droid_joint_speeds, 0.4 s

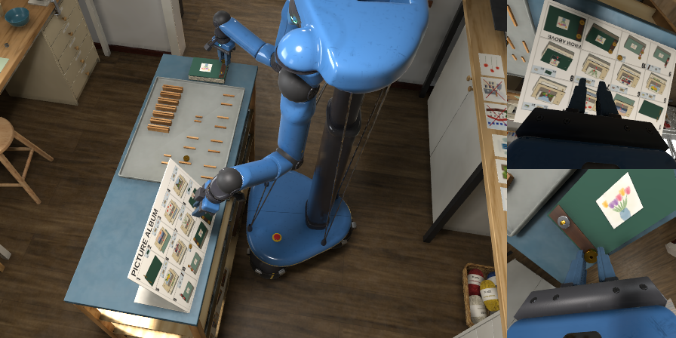R joints 35 1 102 0 -103 87, 373 -424 55, 0 0 -100, 85 -53 0, 24. L joints 49 -6 133 23 -106 -39, 371 423 210, 50 0 -87, 0 100 0, 22. Torso joints 802. Base. Camera 155 1089 1510, 3 -54 -84, -100 -6 1

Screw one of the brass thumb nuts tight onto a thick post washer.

[-0.01, -0.02, 0.03, 0.01, -0.01, 2.22, 1.00, 0.00, 0.00, 0.00, 0.00, 0.00, 0.00, 0.77, 0.000, 0.000, 0.000, 0.000]
